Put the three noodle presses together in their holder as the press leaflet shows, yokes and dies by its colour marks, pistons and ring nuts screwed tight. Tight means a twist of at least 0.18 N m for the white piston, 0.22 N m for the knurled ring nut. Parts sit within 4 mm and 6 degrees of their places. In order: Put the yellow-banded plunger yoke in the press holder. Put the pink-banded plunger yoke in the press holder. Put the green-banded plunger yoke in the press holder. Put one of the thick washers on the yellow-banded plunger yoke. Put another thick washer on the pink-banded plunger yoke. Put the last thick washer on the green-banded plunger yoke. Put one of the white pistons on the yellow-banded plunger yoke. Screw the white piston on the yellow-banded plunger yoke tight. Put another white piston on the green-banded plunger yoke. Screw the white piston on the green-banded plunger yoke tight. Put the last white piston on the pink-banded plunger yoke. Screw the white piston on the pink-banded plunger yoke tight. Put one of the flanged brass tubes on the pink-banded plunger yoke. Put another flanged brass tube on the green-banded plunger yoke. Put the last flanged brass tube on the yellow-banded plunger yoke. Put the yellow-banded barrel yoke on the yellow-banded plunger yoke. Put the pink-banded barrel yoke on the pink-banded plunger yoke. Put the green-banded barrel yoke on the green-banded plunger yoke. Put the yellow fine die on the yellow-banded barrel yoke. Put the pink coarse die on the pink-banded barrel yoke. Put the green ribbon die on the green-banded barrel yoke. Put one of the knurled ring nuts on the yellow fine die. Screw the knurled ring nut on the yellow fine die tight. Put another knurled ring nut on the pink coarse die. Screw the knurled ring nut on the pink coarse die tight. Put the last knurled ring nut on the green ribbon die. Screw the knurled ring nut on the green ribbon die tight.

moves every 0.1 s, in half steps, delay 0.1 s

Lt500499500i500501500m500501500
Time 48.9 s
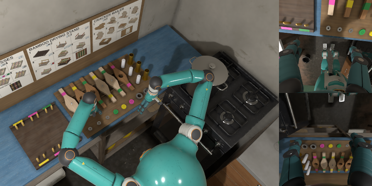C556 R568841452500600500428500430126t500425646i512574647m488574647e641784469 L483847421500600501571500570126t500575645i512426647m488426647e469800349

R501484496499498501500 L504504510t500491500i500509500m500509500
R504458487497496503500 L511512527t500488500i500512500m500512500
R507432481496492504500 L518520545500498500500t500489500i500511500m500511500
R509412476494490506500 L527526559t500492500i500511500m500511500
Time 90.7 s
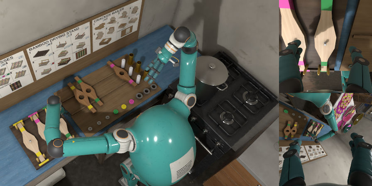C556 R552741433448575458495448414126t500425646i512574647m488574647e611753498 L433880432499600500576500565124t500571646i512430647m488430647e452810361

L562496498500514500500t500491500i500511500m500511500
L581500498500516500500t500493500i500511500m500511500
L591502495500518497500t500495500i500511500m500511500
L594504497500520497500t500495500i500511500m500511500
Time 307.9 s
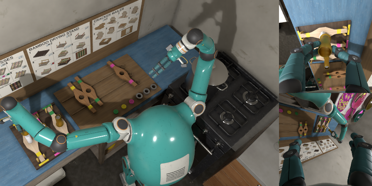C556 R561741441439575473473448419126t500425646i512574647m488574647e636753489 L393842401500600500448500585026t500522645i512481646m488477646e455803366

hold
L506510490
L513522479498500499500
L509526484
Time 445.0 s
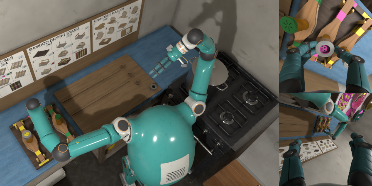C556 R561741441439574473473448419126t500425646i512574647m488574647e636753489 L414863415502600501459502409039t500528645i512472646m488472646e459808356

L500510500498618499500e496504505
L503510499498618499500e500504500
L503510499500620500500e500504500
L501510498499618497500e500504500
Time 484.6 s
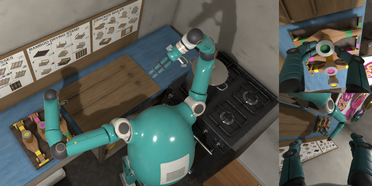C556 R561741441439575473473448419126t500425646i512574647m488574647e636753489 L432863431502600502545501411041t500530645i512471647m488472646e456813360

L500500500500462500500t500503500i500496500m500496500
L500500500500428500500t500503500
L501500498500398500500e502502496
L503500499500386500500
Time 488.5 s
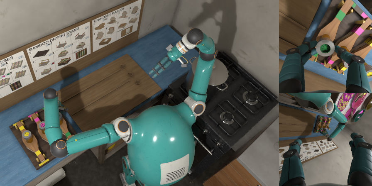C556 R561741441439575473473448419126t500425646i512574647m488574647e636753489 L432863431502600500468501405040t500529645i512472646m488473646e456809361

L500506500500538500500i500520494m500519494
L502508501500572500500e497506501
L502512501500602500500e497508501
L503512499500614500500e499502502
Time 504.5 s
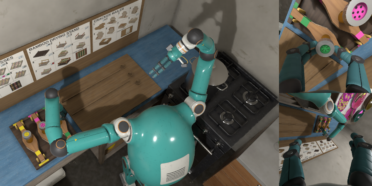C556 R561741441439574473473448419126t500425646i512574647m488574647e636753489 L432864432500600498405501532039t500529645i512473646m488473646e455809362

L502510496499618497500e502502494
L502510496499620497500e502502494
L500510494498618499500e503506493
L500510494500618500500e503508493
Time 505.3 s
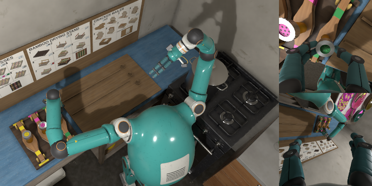C556 R561741441439574473473448419126t500425646i512574647m488574647e636753489 L433864432498600501552501586039t500529645i512473646m488473646e456811361

L498510495498618499500e502506494
L496510494498618499500e502506494
L496510494498620499500e502504496
L495510496500618500500e501504498
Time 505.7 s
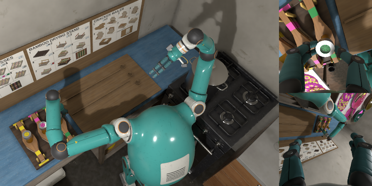C556 R561741441439574473473448419126t500425646i512574647m488574647e636753489 L433864431499600502599501513039t500529645i512473646m488473646e456812360

L497510497501618498500e500504500
L496510498498616499500e497506501
L496510498498608499500e497506503
L496510498500592500500
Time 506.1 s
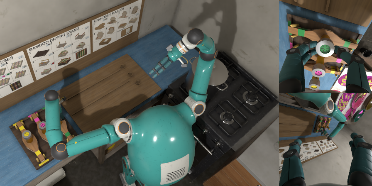C556 R561740441439574473473449419126t500425646i512574647m488574647e636753489 L433864431501600502573501432039t500529645i512473646m488473646e456813360

L497510497500556500500
hold
L496510498498504499500
hold
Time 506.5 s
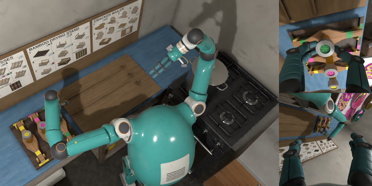C556 R561741441439574473473448419126t500425646i512574647m488574647e636753489 L433864431501600502546502411039t500529645i512473646m488473646e456813360

hold
L497504497t500481494i500514497m500515496
L497498497500498500500t500493498i500505499m500505499
L498498499t500501500i500499500m500499500
L500498500500496500500t500502500i500498500m500498500
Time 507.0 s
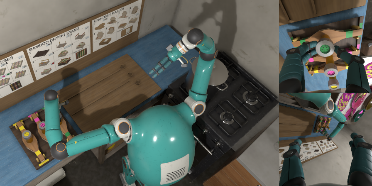C556 R561741441439574473473448419126t500425646i512574647m488574647e636753489 L432864431501600502546501411040t500529645i512472646m488472647e456813360

L500498500500482500500t500503500i500497500m500497500
L500500500500460500500t500503500i500497500m500497500
L500500500500426500500i500497500e501502498
L503500499500398500500i500498500m500497500
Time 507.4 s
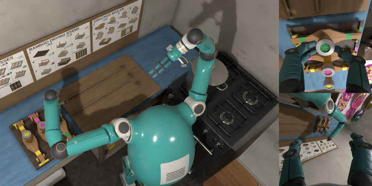C556 R561741441439575473473448419126t500425646i512574647m488574647e636753489 L432864431501600502559501419047t500533645i512469646m488469647e456812360

L503500499500386500500t500501500e502502496
L501500498500384500500
L500502500499382502500t500501500
L502502501498382499500e498496504
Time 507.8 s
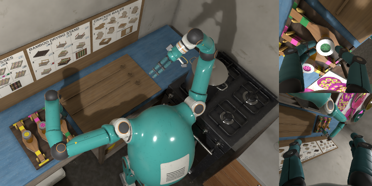C556 R561741441439575473473448419126t500425646i512574647m488574647e636753489 L432864431499600503599501488050t500534645i512467646m488467647e456812359

L501500503500382500500
L500500500500382500500e498498504
L502500501500384500500
L501500503499382502500e498496506
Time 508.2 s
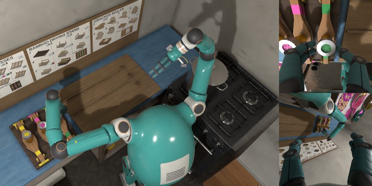C556 R561741441439575473473448419126t500425646i512574647m488574647e636753489 L433864431498600501571501571051t500535645i512467646m488467647e456811360

L500500500499382502500
L500500500500382500500
L499500502500382500500e498496506
L499500502500382500500
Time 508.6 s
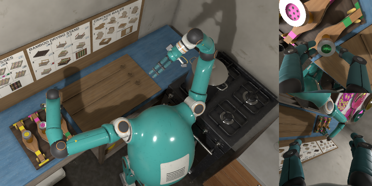C556 R561741441439574473473448419126t500425646i512574647m488574647e636753489 L433864431498600499489501599051t500535645i512467646m488467647e456810361

L499500502500382500500e498498506
L499500502500382500500
L499500502499382502500e498498506
L498502499499382502500
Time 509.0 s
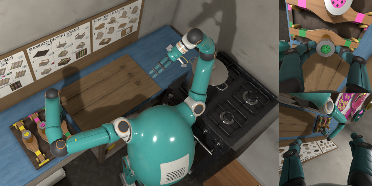C556 R561741441439575473473448419126t500425646i512574647m488574647e636753488 L433864431500600498416501554051t500535645i512467646m488467647e456809362

L498502499500382500500
L498500499500382500500e501500498
L500498500500382500500
L500500500500384500500e502500496
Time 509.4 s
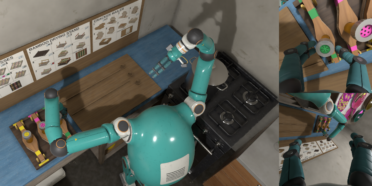C556 R561741441439575473473448419126t500425646i512574647m488574647e636753488 L432864431501600499405501468051t500535645i512467646m488467647e456808362

L499502497500398500500
L498500499500418500500
L500500500500452500500e501502498
hold
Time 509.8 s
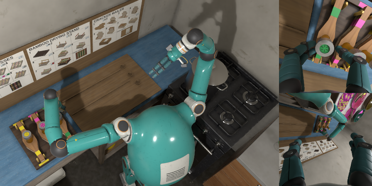C556 R561741441439575473473448419126t500425646i512574647m488574647e636753489 L432864431502600500455501411051t500535645i512467646m488467647e456808361

hold
hold
Lt500495500i500504500m500505500
hold
Lt500495500i500504500m500505500
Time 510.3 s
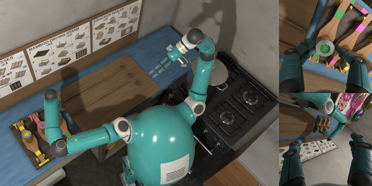C556 R561741441439574473473448419126t500425646i512574647m488574647e636753489 L432864431502600500461501408049t500534645i512468646m488468647e456808361

Lt500495500i500500501m500505500
Lt500496499i500503500m500504499
Lt500487496i500511497m500510497
Lt500478493i500518495m500517495
Lt500476492i500519495m500519495
L500500500500508500500t500476492i500520495m500519495
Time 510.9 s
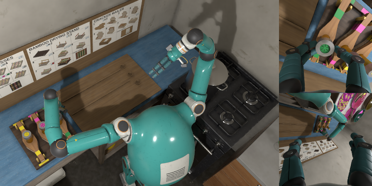C556 R561741441439575473473448419126t500425646i512574647m488574647e636753489 L432864431502600500461501408040t500529645i512471646m488472646e456808361

L500504500500526500500m500519495
L500508500500556500500
L500510500500588500500e497506503
L502512501498610499500e497506503
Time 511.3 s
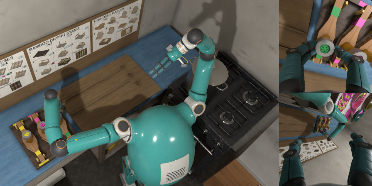C556 R561741441439574473473448419126t500425646i512574647m488574647e636753489 L432864431502600500441501419039t500528645i512471646m488473646e456808362

L503512499498618499500e498500504
L503512499499620497500e500502500
L502512496499620497500e501502498
L502514496500618500500e501504498
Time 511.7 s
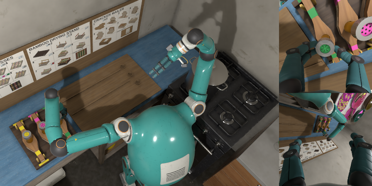C556 R561741441439574473473448419126t500425646i512574647m488574647e636753489 L432864432501600499400501492039t500528645i512472646m488473646e455809362

L502516496500618500500e502504496
L502518494498618499500e502504496
L500520494498618499500e502504494
L500520494498618499500e502506496
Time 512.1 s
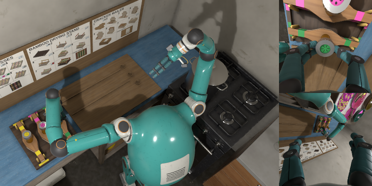C556 R561741441439574473473448419126t500425646i512574647m488574647e636753489 L433865432499600499431500573039t500529645i512472646m488473646e455809362

L499522493499620497500e503506493
L499522493499620497500e503506493
L496522494498616499500e503506493
L496522494498618499500e503506493
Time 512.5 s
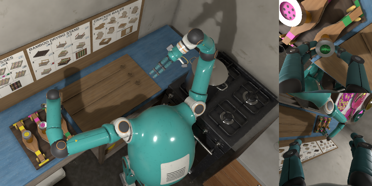C556 R561741441439574473473448419126t500425646i512574647m488574647e636753489 L433865432498600500514500599039t500529645i512472646m488474646e456810361

L496520494501618498500e503508493
L495518496501618498500e503508493
L494518498498618499500e501504498
L494518498498618499500e501504498
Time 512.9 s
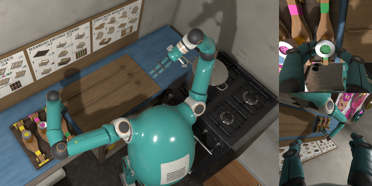C556 R561741441439574473473448419126t500425646i512574647m488574647e636753489 L433866431498600502586501551039t500528645i512472646m488474645e456811360

L498518499499620497500e501504498
L498516499499618497500e500502500
L498516499499618497500e497506501
L498516499499610497500e497506501
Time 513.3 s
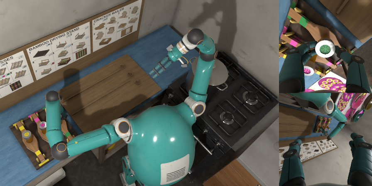C556 R561741441439574473473448419126t500425646i512574647m488574647e636753489 L432866431499600502594502466039t500528645i512472646m488474645e456812359

L500516500499592497500
L500516500499560497500
L500516500499528497500
hold
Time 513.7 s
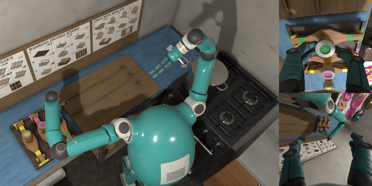C556 R561741441439574473473448419126t500425646i512574647m488574647e636753489 L432866431500600503553502415039t500529645i512472646m488474645e456812360

hold
L501508498t500481494i500514497m500513497
L501500498t500493498i500505499m500505499
L500488500t500501500i500499500m500499500
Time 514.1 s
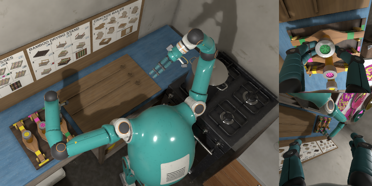C556 R561741441439574473473448419126t500425646i512574647m488574647e636753489 L432866431501600503550502413039t500529645i512472646m488474645e456812360

L500472500498500499500t500502500i500498500m500498500
L501446498498490499500t500503500i500497500m500497500
L500430494498478499500t500503500i500496500m500496500e498500506
L496442483497454501500t500511500i500489500m500487500e500504500
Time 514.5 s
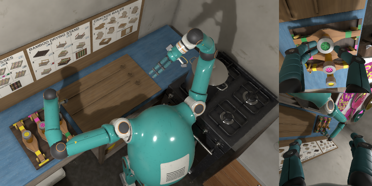C556 R561741441439575473473448419126t500425646i512574647m488574647e636753489 L432859431501600502552501415044t500531645i512469646m488472646e456811360

L495460476498432499500t500519500i500481500m500480501
L494470474498420499500t500525500i500476500m500474501
L494478474498420499500t500526500i500473500m500477500e513480484
L494480474498420499500t500523501i500475500m500474500e517470481
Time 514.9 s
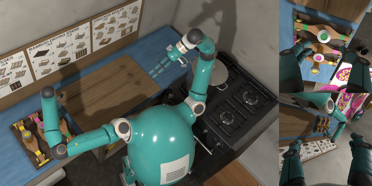C556 R561741441439575473473448419126t500425646i512574647m488574647e636753489 L431849426501600502585500447082t500550646i512451647m488452647e457812359

L494480474498420499500t500513501e516476483
L494480474497420501500t500506500m500490499e515478485
L494480474497418501500t500505499e514482486
L496480474498420499500t500503499e517480485
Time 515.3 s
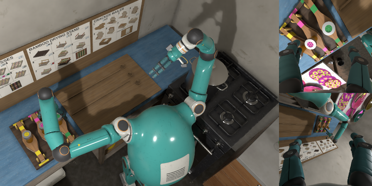C556 R561741441439575473473448419126t500425646i512574647m488574647e636753489 L430844420500600501600500506126t500572647i512426647m488426647e460806355

L496482474498426499500
L495484481500440500500
L497488486500456500500
L497494492500476500500
